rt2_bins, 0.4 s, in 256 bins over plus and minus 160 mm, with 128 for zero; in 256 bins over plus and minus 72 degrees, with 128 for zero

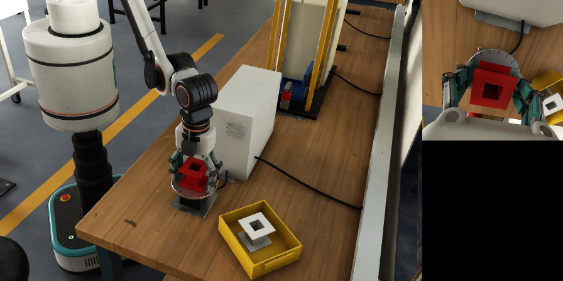R 220 -700 933, 0 0 -100, 70 -71 0, 88. Camera -48 -1413 1619, 32 74 -60, 93 -37 4

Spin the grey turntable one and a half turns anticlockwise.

0 128 128 163 128 128 128 9
